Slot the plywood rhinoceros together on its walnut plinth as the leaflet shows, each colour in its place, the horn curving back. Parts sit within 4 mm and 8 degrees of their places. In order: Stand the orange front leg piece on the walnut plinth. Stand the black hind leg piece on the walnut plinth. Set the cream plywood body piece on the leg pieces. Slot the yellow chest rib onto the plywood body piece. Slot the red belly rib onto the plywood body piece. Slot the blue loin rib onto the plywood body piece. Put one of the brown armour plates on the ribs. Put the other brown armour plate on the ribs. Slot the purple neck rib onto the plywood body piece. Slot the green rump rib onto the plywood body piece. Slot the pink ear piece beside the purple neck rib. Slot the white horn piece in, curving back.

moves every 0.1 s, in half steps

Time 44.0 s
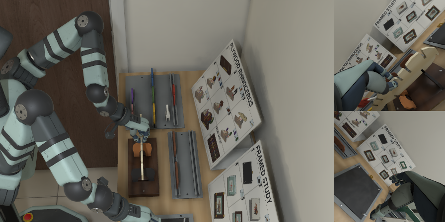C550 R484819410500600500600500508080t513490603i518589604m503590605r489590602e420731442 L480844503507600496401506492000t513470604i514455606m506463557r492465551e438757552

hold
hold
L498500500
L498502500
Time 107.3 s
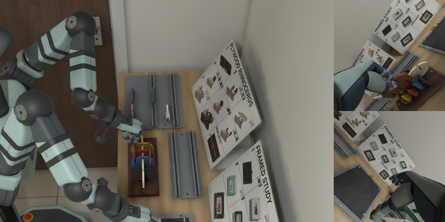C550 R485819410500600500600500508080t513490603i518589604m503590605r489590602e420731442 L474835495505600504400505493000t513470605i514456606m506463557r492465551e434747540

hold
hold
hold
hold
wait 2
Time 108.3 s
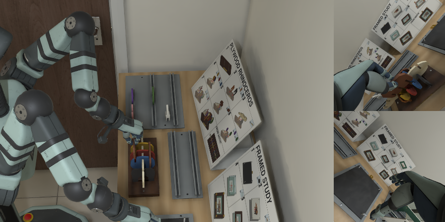C550 R484819410500600500600500508080t513490603i518589604m503590605r489590602e420731442 L475836495501600504400501491000t513470605i514456606m506463557r492465551e434747540

L508504502500496508500
L504504502500498506500
L500506502
L496512500
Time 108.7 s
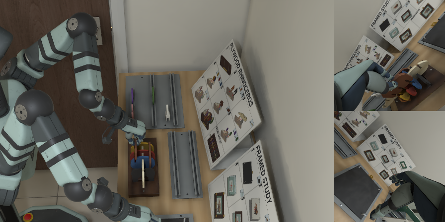C550 R484819410500600500600500508080t513490603i518589604m503590605r489590602e420731442 L476838496497600504401498489000t513470605i514456606m506463557r492465551e435749540

L496520500
L498530500
L498536502
L496538502
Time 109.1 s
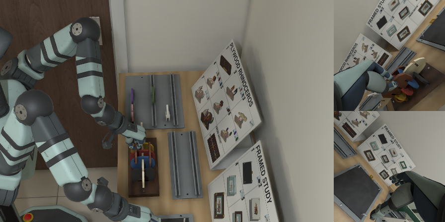C550 R484819410500600500600500508080t513490603i518589604m503590605r489590602e420731442 L476845496497600504401498489000t513470605i514456606m506463557r492465551e438752538

L496538502
L496538502
L496532500
L496522500
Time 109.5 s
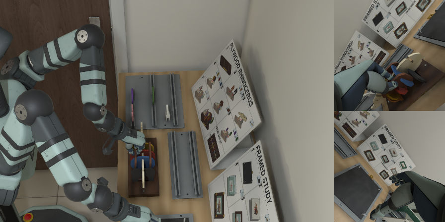C550 R484819410500600500600500508080t513490603i518589604m503590605r489590602e420731442 L475852496497600504401498490000t513470605i514456606m506463557r492465551e441756536

L498510502
L498502502
hold
L498500502
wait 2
Lt501497499i500501499
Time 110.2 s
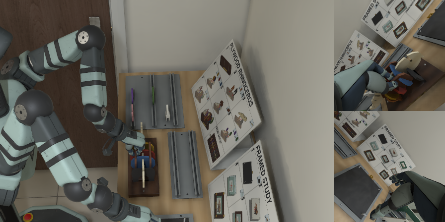C550 R484819410500600500600500508080t513490603i518589604m503590605r489590602e420731442 L475853496498600504401498489000t513470605i514456606m506463557r492465551e441757535

L498498500t499500500i500499500
Lt500501500
hold
Lt501500500i499498501
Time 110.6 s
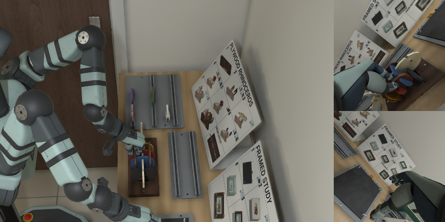C550 R485819410500600500600500508080t513490603i518589604m503590605r489590602e420731442 L475853496497600504401498489000t512473605i514457606m506463557r492465551e441757535

Lt500500499i499497501
Lt500504499i499492500
L498498502t500506500i499491500m500500503r500501502
Lt500504500i499493499m500500504r500501503
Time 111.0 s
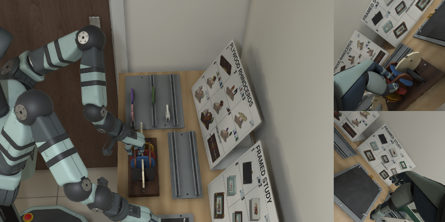C550 R484819410500600500600500508080t513490603i518589604m503590605r489590602e420731442 L475853496498600504401498489006t513476604i513450606m506463558r492465551e441757535

Lt500500501i500498499m500501503r500501504
L498494500t500502500i500497500m500500502
L498486502t500501500m500500502
L496474506t500500499
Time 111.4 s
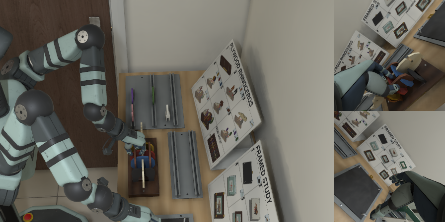C550 R485819410500600500600500508080t513490603i518589604m503590605r489590602e420731442 L476852496498600504401498489011t513478605i513446606m506463562r492466555e441756536

L494466516t500499500
L494466536
L492472558498500498500t500499500e482488568
L492486578e482500588
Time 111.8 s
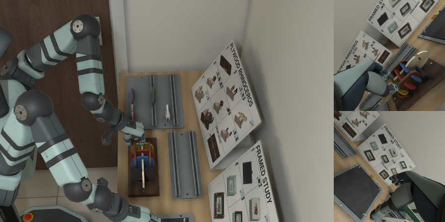C550 R484819410500600500600500508080t513490603i518589604m503590605r489590602e420731442 L474845502498600504401498489010t513477605i513445606m506463562r492466555e437752544

L490498594
L488510600498502500500
L488514600
L490518598
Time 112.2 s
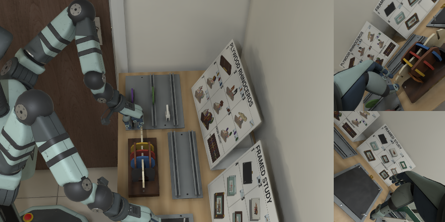C550 R485819410500600500600500508080t513490603i518589604m503590605r489590602e420731442 L472847523499600502400499490010t513477604i513445606m506463562r492466555e430755567

L490522600500502498500
L488524600e434558612
L488522598
L488522598498500500500
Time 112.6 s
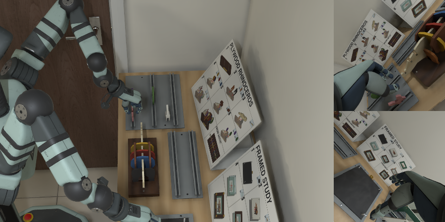C550 R484819410500600500600500508080t513490603i518589604m503590605r489590602e420731442 L470852544499600502400499491010t513477604i513445606m506463562r492466555e415766589

L490522598
L488522596
L488522596500502498500
L490522592
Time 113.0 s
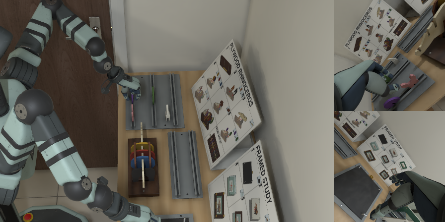C550 R484819410500600500600500508080t513490603i518589604m503590605r489590602e420731442 L468857565500600500400500492010t513477604i513445606m506463562r492466555e394781603

L490522588
L490520570500502500500
L492518552
L496512528
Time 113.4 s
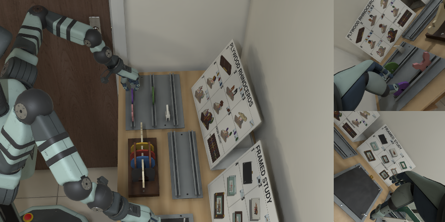C550 R484819410500600499600500508080t513490603i518589604m503590605r489590602e420731442 L466861581500600500400500493010t513477604i513445606m506463562r492466555e380795606

L498508510
hold
hold
hold
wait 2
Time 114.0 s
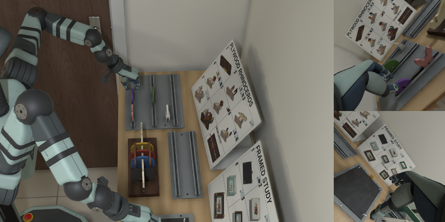C550 R484819410500600499600500508080t513490603i518589604m503590605r489590602e420731442 L466863583500600500400500493010t513477604i513445606m506463562r492466555e380796606

L498496496
hold
hold
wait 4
L498502498
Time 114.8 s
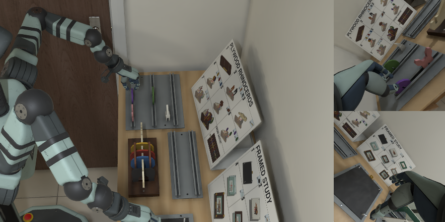C550 R484819410500600499600500508080t513490603i518589604m503590605r489590602e420731442 L466862582500600500400500493010t513477604i513445606m506463562r492466555e380796606

L498506498
L498512500
L500518500
L500524498500502500500
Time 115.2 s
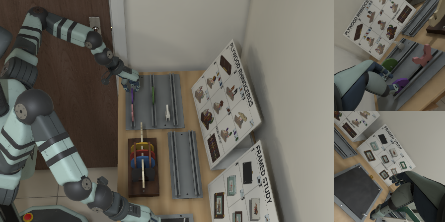C550 R484819410500600499600500508080t513490603i518589604m503590605r489590602e420731442 L466866583500600500400500493010t513477604i513445606m506463562r492466555e380796606

L498526498
L498520498
L498512498
hold
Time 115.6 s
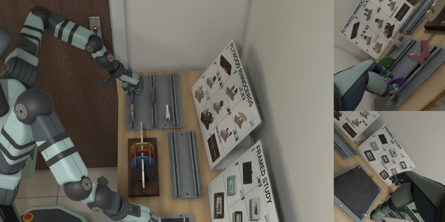C550 R484819410500600499600500508080t513490603i518589604m503590605r489590602e420731442 L466870583500600500400500494010t513477604i513445606m506463562r492466555e382795606

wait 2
Lt500497500i500505500
Lt500496500i500506500
Lt500496500i501507499
Lt500496500i501507500
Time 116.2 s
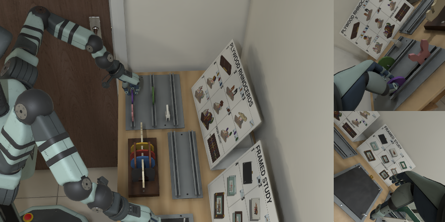C550 R484819410500600499600500508080t513490603i518589604m503590605r489590602e420731442 L466870583500600500400500494003t513473604i513451606m506463562r492466555e382795606

Lt500496500
Lt500496500i501506499
Lt500496500i501504499
Lt500497499i501506498m500500499
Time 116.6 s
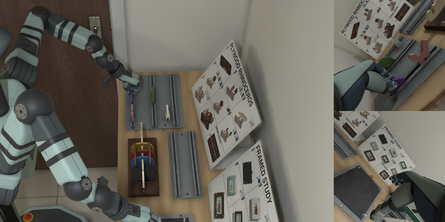C550 R484819410500600499600500508080t513490603i518589604m503590605r489590602e420731442 L466870582500600500400500494000t513471605i514455606m506463562r492466555e382795606

Lt500496498m500500497r500500498
Lt500495498i501507498
L498496498m500500497r500500497
L496490498
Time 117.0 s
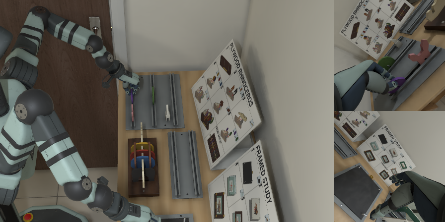C550 R484819410500600499600500508080t513490603i518589604m503590605r489590602e420731442 L466870583500600500400500494000t513470604i514456606m506463559r492466553e382795606

L496480498
L498466498
L498458494500502498500m500500499r500499499
L498454488500508500500
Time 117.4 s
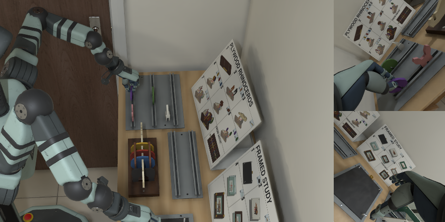C550 R484819410500600499600500508080t513490603i518589604m503590605r489590602e420731442 L466864582501600500400501494000t512471604i514456606m506463558r492466552e380796606

L500452480502516500500
L502454470502524500500
L504458462502530500500
L504458458500534498500
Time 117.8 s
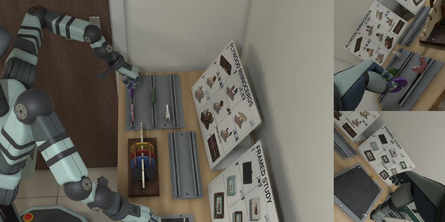C550 R484819410500600499600500508080t513490603i518589604m503590605r489590602e420731442 L467855577501600501401501511000t512471604i514456606m506463558r492465551e381794606

L504462454500536498500
L504466452500538498500t502495499
L506470448502538500500
L506476446502536500500
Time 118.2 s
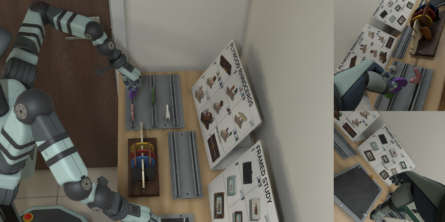C550 R484819410500600499600500508080t513490603i518589604m503590605r489590602e420731442 L469848567502600501407501537000t513471605i514456606m506463558r492465551e385787606

L506482444500536498500
L506484444498536498500
L506484444500536498500e536472488
L506484444500536498500
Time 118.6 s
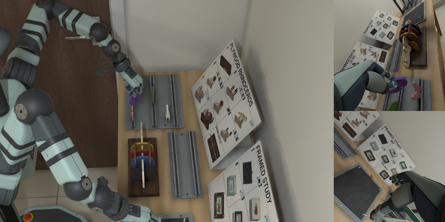C550 R484819410500600499600500508080t513490603i518589604m503590605r489590602e420731442 L471845555503600500420502561000t513471605i514456606m506463558r492465551e392780603

L504486442500536500500
L506486442500536498500
L506486442500536498500
L506484442500536498500
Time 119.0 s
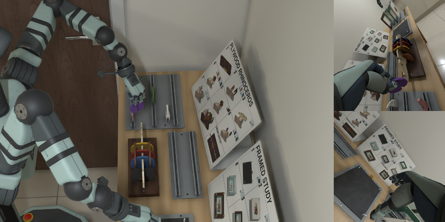C550 R484819410500600499600500508080t513490603i518589604m503590605r489590602e420731442 L472842543503600500440502580000t513471605i514456606m506463558r492465551e401774599

L506484444500536498500
L506486444500536498500
L506486444500534500500
L506486444498536500500
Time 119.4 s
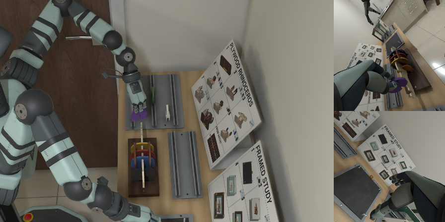C550 R484819410500600499600500508080t513490603i518589604m503590605r489590602e420731442 L474839531504600499463502593000t513471605i514456606m506463558r492465551e411768593

L506486446498534498500
L504490450500532498500
L502496458500526498500
L502504470500518498500
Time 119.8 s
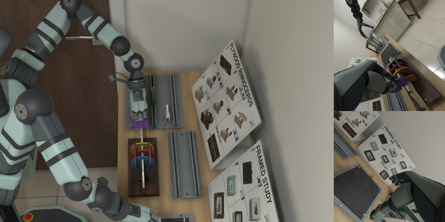C550 R484819410500600499600500508080t513490603i518589604m503590605r489590602e420731442 L476837521504600497486503599000t513471605i514456606m506463558r492465551e419765586

L500508484500512500500
L500508494
L498506498
L498502500
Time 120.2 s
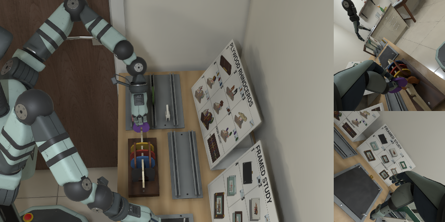C550 R484819410500600499600500508080t513490603i518589604m503590605r489590602e420731442 L476839519504600497491503600000t513471605i514456606m506463558r492465551e422765584

hold
hold
hold
hold
L498500500
hold
hold
L498498500
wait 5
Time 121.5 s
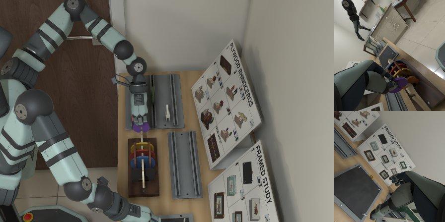C550 R484819410500600499600500508080t513490603i518589604m503590605r489590602e420731442 L476839519504600497491503600000t513471605i514456606m506463558r492465551e422765584

L500502496502496502500
L502506492504492506500
L500508494
L498508496
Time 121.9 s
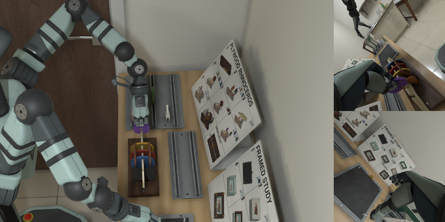C550 R484819410500600500600500508080t513490603i518589604m503590605r489590602e420731442 L477841518501600499487501599000t513471605i514456606m506463558r492465551e423765582

L498512500
L498516500e508514502
L498524500
L498532500
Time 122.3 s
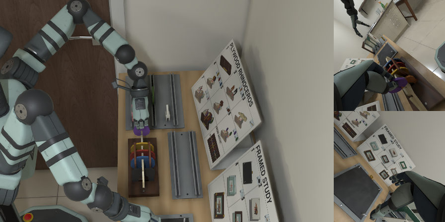C550 R484819410500600499600500508080t513490603i518589604m503590605r489590602e420731442 L477845518501600499487501599000t513471605i514456606m506463558r492465551e425767583

L498536498
L498536498
L498532500
L498528500
